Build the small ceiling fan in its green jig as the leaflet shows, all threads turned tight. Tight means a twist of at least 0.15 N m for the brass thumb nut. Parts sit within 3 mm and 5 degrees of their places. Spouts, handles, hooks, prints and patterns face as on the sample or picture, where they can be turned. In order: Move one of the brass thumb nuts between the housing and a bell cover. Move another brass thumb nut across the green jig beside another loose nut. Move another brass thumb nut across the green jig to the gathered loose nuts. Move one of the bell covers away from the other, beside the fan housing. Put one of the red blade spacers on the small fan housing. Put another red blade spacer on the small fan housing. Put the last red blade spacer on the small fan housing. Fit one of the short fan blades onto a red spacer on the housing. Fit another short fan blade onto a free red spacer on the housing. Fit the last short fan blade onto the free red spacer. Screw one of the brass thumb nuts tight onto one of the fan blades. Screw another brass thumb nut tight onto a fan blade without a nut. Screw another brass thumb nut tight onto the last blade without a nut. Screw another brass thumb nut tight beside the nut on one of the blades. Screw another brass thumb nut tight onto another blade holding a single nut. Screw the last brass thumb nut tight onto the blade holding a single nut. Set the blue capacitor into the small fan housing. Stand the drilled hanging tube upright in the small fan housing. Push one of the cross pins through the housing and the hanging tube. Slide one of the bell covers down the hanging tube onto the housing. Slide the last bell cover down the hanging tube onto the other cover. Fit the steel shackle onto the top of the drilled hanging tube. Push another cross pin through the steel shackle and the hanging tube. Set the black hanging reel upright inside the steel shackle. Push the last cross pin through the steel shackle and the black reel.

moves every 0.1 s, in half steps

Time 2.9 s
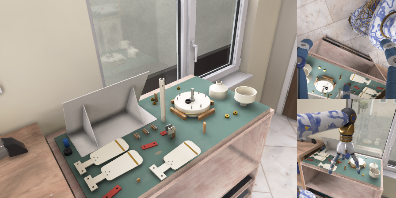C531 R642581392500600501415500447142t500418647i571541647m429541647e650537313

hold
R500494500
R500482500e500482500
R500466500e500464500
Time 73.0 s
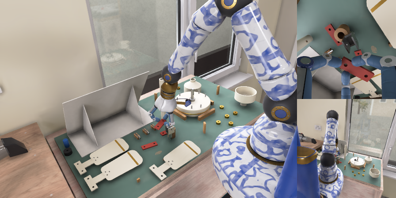C531 R503652450483598513448502414024t500481631i518509632m481509632e555526415

R575492579503492499500
R574494580501492498500
R572496580501494498500e539502537
R569498583501496496500e536504535
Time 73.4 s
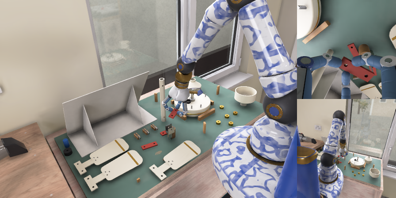C531 R521651469483598513453504412024t500481631i519509632m481509631e565525424

R563498585502496494500i492499496e533510541
R556500593502496494500e526516544
R544500597500496494500e514524546
R526502605499496491500
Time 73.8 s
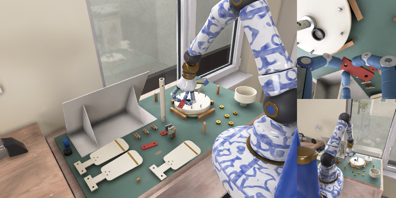C531 R532650489487598513456506410024t500481631i518509632m481509631e571529434

R512504608500498489500
R500506603500500489500
R494506598500500489500
R491508589499500487500
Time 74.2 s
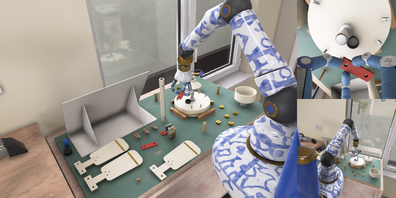C531 R533652511496599511458508410024t500481631i518509632m481509631e568540446

R491512578501500487500
R492518564500500489500
R494522549499500491500
R496524526500500494500m508500497
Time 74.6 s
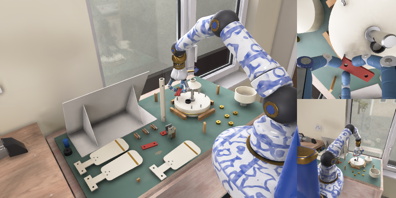C531 R531656523503600509459510410024t500481631i518509632m481509631e563552455

R498522510
R499514502
Rt500501499i494498496m506497496
hold
